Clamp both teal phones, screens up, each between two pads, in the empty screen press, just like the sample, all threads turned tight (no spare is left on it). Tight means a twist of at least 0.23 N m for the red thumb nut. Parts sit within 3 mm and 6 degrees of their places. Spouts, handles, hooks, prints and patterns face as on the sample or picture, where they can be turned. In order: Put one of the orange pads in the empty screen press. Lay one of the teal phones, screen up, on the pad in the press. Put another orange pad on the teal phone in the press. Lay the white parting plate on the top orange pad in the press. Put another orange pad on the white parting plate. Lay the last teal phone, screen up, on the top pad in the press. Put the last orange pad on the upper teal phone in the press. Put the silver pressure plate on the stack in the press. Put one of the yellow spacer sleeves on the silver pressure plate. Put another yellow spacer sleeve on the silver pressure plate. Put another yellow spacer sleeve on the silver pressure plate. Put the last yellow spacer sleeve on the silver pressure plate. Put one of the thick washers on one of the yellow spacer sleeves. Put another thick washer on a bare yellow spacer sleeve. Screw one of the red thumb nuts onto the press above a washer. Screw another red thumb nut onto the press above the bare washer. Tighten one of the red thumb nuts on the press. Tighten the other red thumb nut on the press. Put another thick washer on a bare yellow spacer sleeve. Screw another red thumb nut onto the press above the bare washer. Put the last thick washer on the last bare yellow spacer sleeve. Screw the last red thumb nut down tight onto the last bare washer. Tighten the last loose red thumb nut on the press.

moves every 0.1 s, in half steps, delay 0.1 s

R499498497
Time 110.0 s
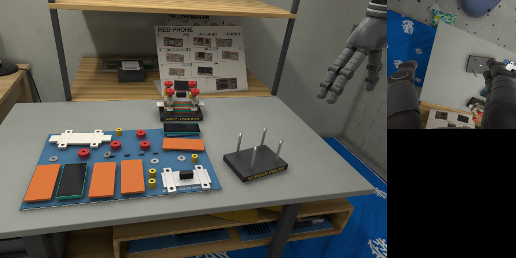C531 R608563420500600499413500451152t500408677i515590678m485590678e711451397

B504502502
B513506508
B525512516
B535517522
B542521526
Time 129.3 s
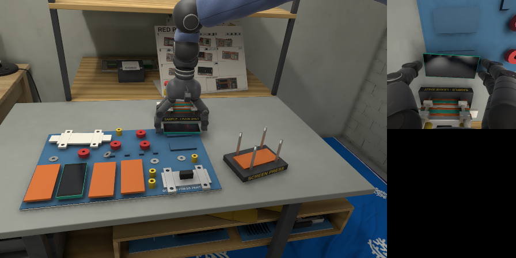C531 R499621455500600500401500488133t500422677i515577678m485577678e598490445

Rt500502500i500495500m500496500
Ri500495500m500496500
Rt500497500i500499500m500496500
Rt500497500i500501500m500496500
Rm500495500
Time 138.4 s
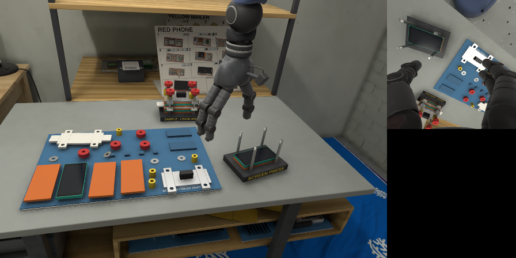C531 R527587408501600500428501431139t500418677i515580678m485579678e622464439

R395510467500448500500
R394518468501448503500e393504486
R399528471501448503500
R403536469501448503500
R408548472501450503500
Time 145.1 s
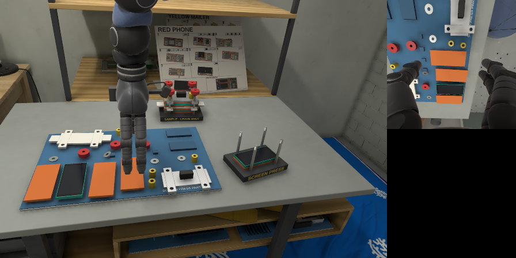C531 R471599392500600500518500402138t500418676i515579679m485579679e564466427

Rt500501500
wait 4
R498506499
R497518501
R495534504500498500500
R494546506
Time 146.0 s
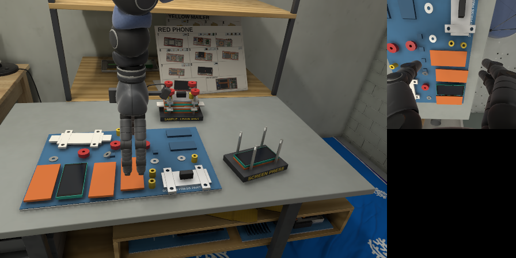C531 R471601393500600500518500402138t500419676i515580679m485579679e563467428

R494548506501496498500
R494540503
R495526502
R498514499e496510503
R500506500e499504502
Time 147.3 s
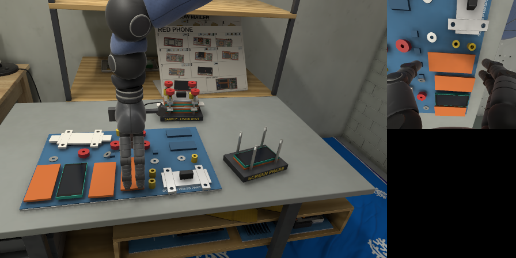C531 R469613395500600500520500402138t500419676i515580679m485579679e559475429

R502528497
R501528498
R499522497
R499514497
R499506497
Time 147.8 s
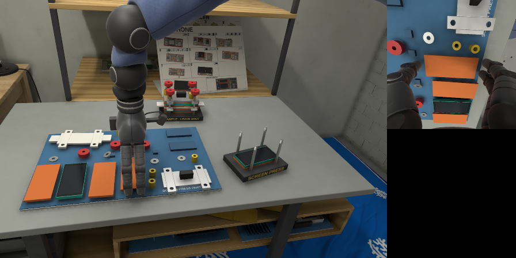C531 R470619395501600500520500402138t500419676i515580679m485579679e557480429

hold
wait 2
Rt500505500i500496499m500496499
hold
Ri500496500m500496500
Rt500502500i500495500m500495500
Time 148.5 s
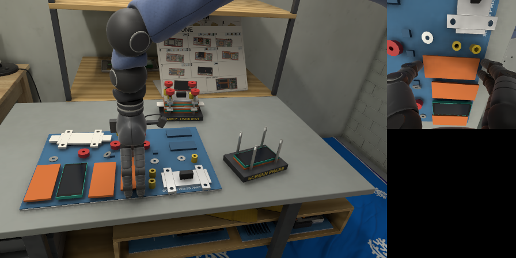C531 R469621395500600500520500402130t500423677i515576678m485575678e557480430

Rt500502500i500494500m500494500
Rt500503500
Rt500499500i500499500m500499500
Rt500505502i500497501m500497501
Rt500510502i500493501m500493501
Rt500514502i500491501m500490501
hold
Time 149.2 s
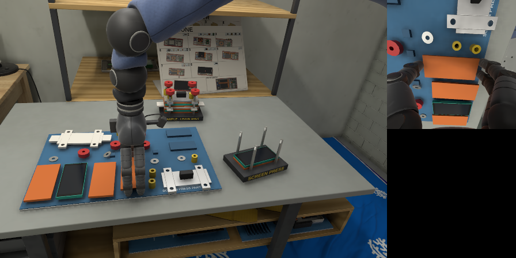C531 R469620395500600500520500402124t500425677i515571678m485571678e557480429

Rt500515501i500489501m500489501
hold
hold
Rm500489501
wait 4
R499492497
R499482497
R501458498e511474497
R502434497e516456493
R506410497500502500500t500509500i500491500m500491500e526446494
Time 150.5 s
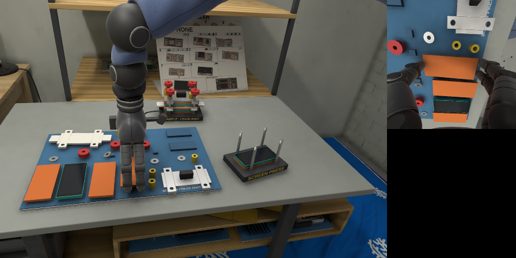C531 R469617395500600500520500402108t500434678i515564679m485564678e558477429

R513394498500508500500t500506500i500493500m500493500e539442496
R523412504500514500500t500495498i500497499m500497499e543454501
R517456503t500497499i500496500m500496500
Rt500501499i500496499m500496499
Rt500506500i500495500m500495500
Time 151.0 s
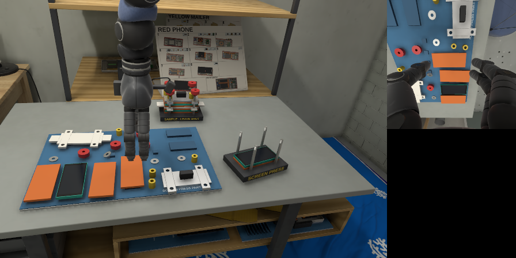C531 R473596395499600500513501401095t500438677i515555678m485555678e567465428

R499498497500500500500t500506500i500495500m500495500
Rt500505500i500495500m500495500
Rt500505500i500495500m500495500
Rt500505500i500495500m500495500
Rt500505500i500495500m500495500
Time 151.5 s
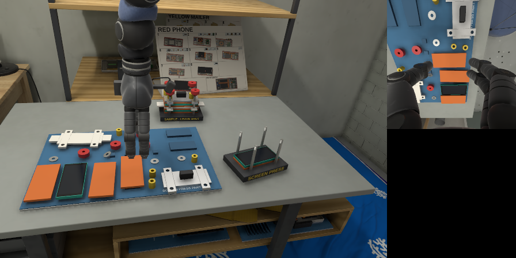C531 R473597396499600500513500401079t500446677i515548678m485548678e567465428

Rt500497500i500507500m500507500
Rt500488500i500517500m500517500
Rt500479500i500525500m500525500
Rt500477500i500527500m500527500
Rt500482500m500519500
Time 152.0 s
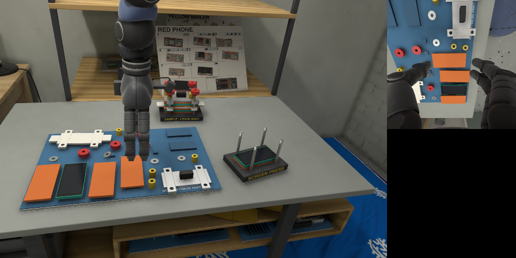C531 R473597396499600500513500401100t500438677i515560679m485560679e567465428

Rt500489499i500510499
Rm500504499
Rt500498500
hold
hold
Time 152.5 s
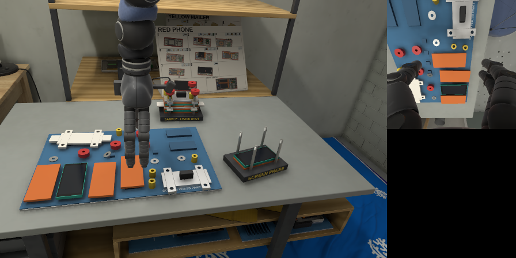C531 R473597396499600500513500401137t500419676i515579678m485579678e567465428

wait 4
R497508498
R494520499500498500500
R489540499500494500500
R485554498500490500500
R484556500501490498500
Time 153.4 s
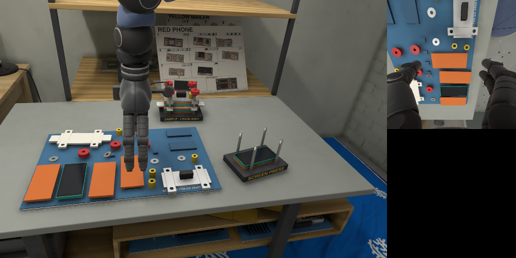C531 R472601396500600500515500401138t500419677i515579678m485580678e565468429

R487546499500494500500e475532500
R492530498500496500500
R497516498
R498506499
R498502499
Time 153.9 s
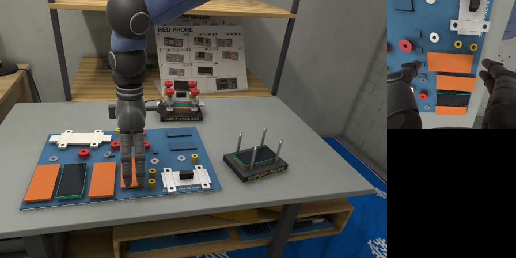C531 R469612396501600500521500402138t500419677i515579678m485580678e560475429

hold
hold
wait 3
R499508497
R500520500500498500500
R500528500
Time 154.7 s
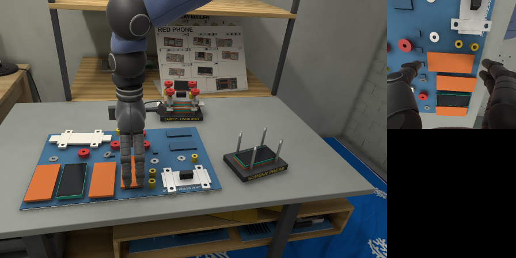C531 R469613396500600500521500402138t500419677i515579678m485580678e559475429

R500528500
R499522497
R500514496
hold
R501500498
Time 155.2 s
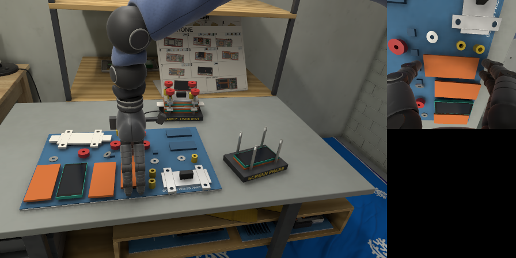C531 R469620397500600499521499402138t500419677i515579678m485580678e558480430

hold
hold
Rt500505500i500496500m500495500
Rt500506500i500495500m500494500
Ri500495500m500495500
Ri500495500m500494500
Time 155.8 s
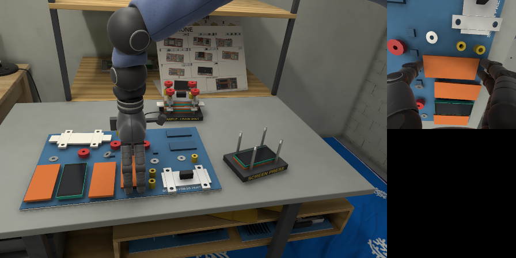C531 R469620397500600500521500402129t500424677i515575678m485575678e558480430

Rt500501500i500495500m500494500
Rt500498500i500495500m500494500
Rt500501500i500498500m500498500
Rt500507501i500496501m500496501
Rt500513502i500493501m500493501
Rt500514502i500491501m500491501
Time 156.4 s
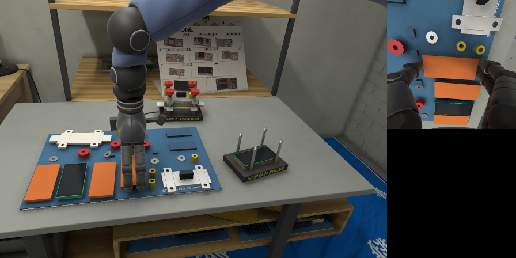C531 R469620397500600500521500402124t500424677i515571678m485570678e558480430

Rt500515501i500489501m500488501
hold
Ri500489501
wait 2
R499492497
R499480497
R499458497e507474495
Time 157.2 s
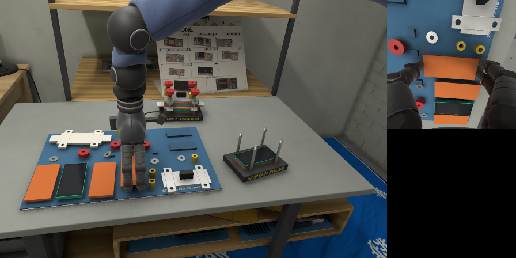C531 R469619397500600500521500402118t500428677i515568678m485568678e558480430

R502438497t500510500i500490500m500490500e513462493
R504410497500504500500t500507500i500492500m500492500e524446493
R510396499500508500500t500492499i500500499m500500499e533442493
R512428500t500498499i500496500m500495500
Rt500502499i500496500
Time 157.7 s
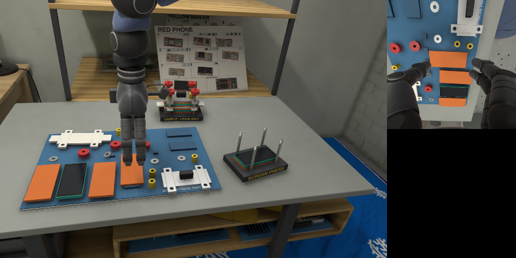C531 R470600397500600500518500402095t500438677i515556678m485555678e564468428

Rt500507500i500495500m500495500
R498498499500500500500t500506500i500495500m500495500
Rt500505500i500495500m500495500
Ri500495500m500495500
R500498496t500505500i500495500m500495500
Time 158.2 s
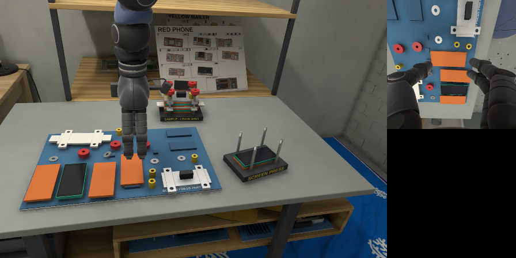C531 R471599397500600500518500402080t500445677i515549678m485548678e565466428

Rt500505500i500495500m500495500
Rt500498500i500507500m500508500
Rt500488500i500517500m500518500
Rt500479500i500525500m500526500
Rt500478500i500527499m500527499
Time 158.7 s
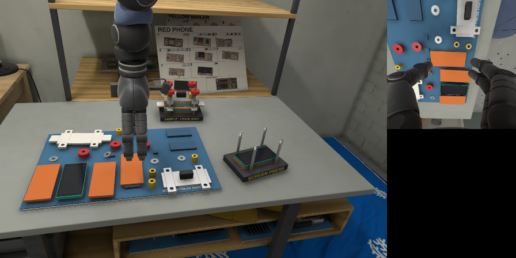C531 R471599397500600500518500402092t500441677i515556679m485556679e565466428

Rt500482500i500519499m500519499
Rt500489499
hold
Rt500498500
hold
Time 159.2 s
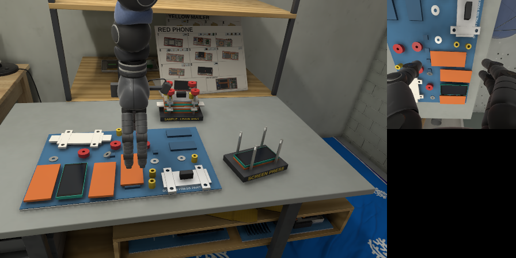C531 R471599397500600500518500402137t500420676i515579678m485579678e565466428

hold
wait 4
R498506499
R496518500
R495536502500498500500
R492546502500496500500
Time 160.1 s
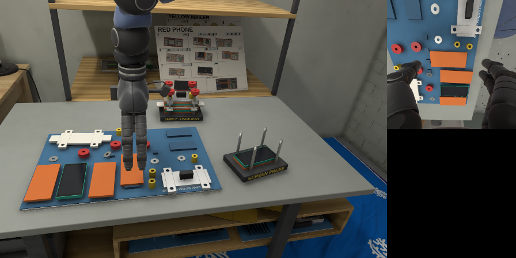C531 R470601397500600500518500402138t500419677i515579678m485579678e565468428

R491548504
R492540502502498501500
R495526502
R498514499e490506497
R499506497e492506498
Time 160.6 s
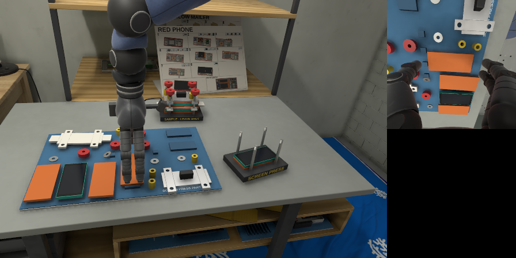C531 R468612399500600500520500402138t500419677i515579678m485579678e561475429

hold
hold
hold
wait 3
R500510500
R500522500500498500500
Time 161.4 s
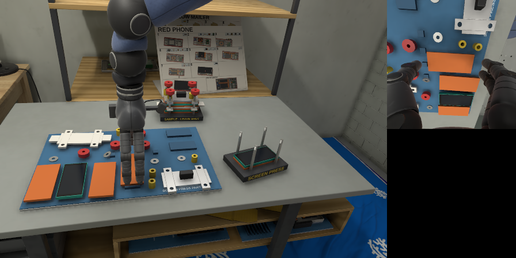C531 R468613399500600500520500402138t500419677i515579678m485579678e560475429

R500528500
R498526499
R498520499
R501514498
R501506498
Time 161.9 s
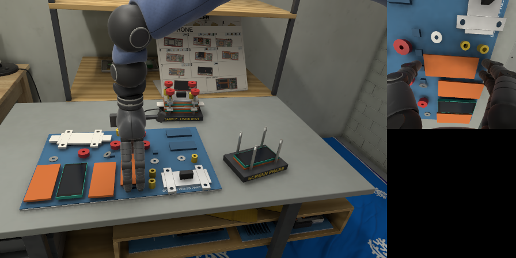C531 R468620399500600500521500402138t500419677i515579678m485579678e559480430

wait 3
Rt500506500i500495500m500495500
hold
Ri500495500m500495500
Rt500502500i500495500m500495500
Ri500499500m500499500
